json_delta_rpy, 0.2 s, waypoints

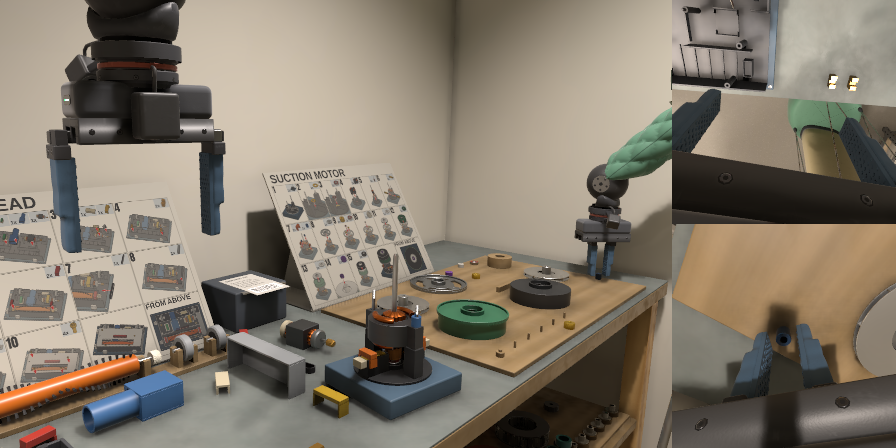R 628 -730 850, 0 0 -100, 60 80 0, 24. L 457 405 1107, 0 0 -100, 0 -100 0, 110. Base. Camera -29 580 1204, 77 -61 -18, -62 -79 1

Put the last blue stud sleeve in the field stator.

{"right": {"position": {"x": 0.0, "y": 0.0, "z": -4.0}, "rotation": {"roll": -0.2, "pitch": -0.2, "yaw": 0.2}}, "left": {"position": {"x": -0.5, "y": 0.7, "z": 0.0}, "rotation": {"roll": -0.1, "pitch": -0.1, "yaw": 0.0}}, "base": {"forward": 0.4, "left": -0.3, "turn_left": 0.0}}
